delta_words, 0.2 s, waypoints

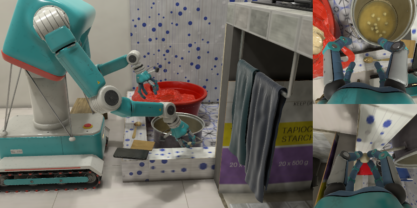R 151 673 1213, 52 84 15, 38 -38 84, 20, tips 0 -16 123, 17 0 123, 0 18 123, -17 0 123. L -31 549 1554, 41 91 -5, 56 -29 -78, 79, tips 0 46 123, 46 0 123, 0 -46 123, -46 0 123. Camera 859, 0 37 93, 100 0 0

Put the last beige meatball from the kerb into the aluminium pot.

R left 10 up 30 away 20 ccw 5 tipright 1 close 15t500502499i495500498m500496498r504500498 L right 0 tipaway 0 open 1t500500500i500500500m500500500r500500500
